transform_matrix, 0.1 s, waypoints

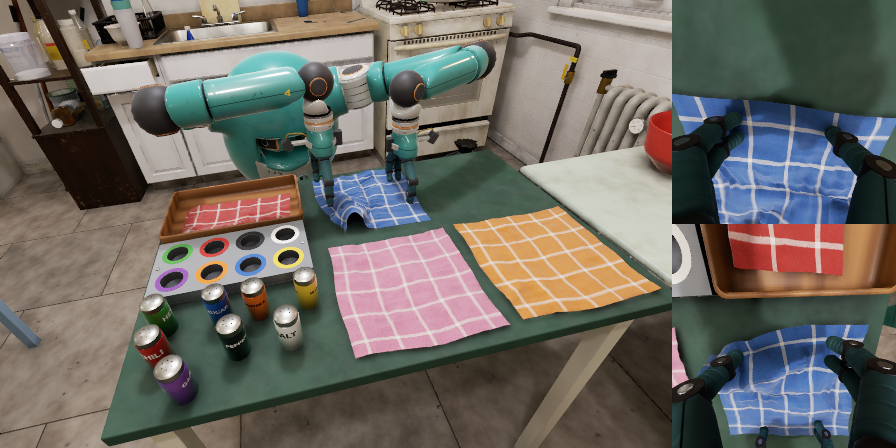R 446 69 55, 0 0 -100, -100 0 0, 91, tips 0 -54 146, 12 54 147, -12 53 147. L 440 260 17, 1 0 -100, 100 2 1, 90, tips 0 54 145, 12 -53 146, -12 -53 146. Base. Camera 1131 -20 480, -78 12 -61, 20 98 -6
right matrix: 0.005 -1.000 0.004 0.446 -1.000 -0.005 -0.002 0.069 0.002 -0.004 -1.000 0.055; gripper: 0.091; thumb: 0.000 -0.054 0.146; index: 0.012 0.054 0.147; middle: -0.012 0.053 0.147
left matrix: -0.016 1.000 0.007 0.440 1.000 0.016 0.003 0.260 0.003 0.007 -1.000 0.017; gripper: 0.090; thumb: 0.000 0.054 0.145; index: 0.012 -0.053 0.146; middle: -0.012 -0.053 0.146
base: 0.000 0.000 0.000

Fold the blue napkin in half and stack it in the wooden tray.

right matrix: 0.005 -1.000 -0.005 0.446 -1.000 -0.005 -0.003 0.073 0.003 0.005 -1.000 0.054; gripper: 0.089
left matrix: -0.018 1.000 0.010 0.440 1.000 0.018 -0.007 0.264 -0.007 0.010 -1.000 0.015; index: 0.012 -0.054 0.147; middle: -0.012 -0.053 0.147
base: 0.000 0.001 0.000
